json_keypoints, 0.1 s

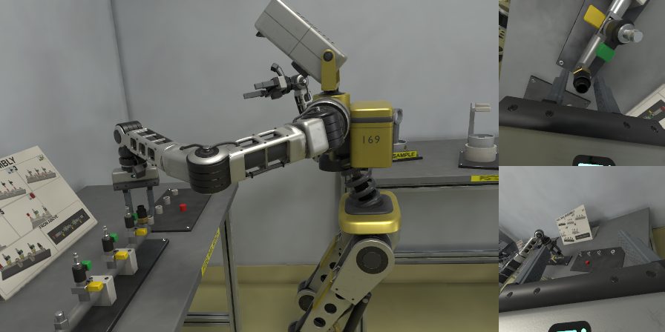R 351 -305 348, 77 63 -7, 58 -74 -34, 110. L 516 301 101, 0 0 -100, 90 43 0, 42. Base. Camera -28 1153 472, 26 -93 -27, -96 -25 -7
{"right": {"points": [259.0, -381.1, 356.5, 313.9, -256.9, 370.5, 389.0, -353.2, 325.7]}, "left": {"points": [515.6, 300.4, 221.3, 543.5, 314.1, 101.4, 487.9, 287.6, 101.3]}, "base": [0.0, 0.0, 0.000]}

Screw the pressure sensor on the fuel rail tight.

{"left": {"points": [515.7, 300.4, 221.4, 525.6, 305.5, 101.5, 506.0, 296.1, 101.4]}, "base": [0.2, 0.0, -0.001]}
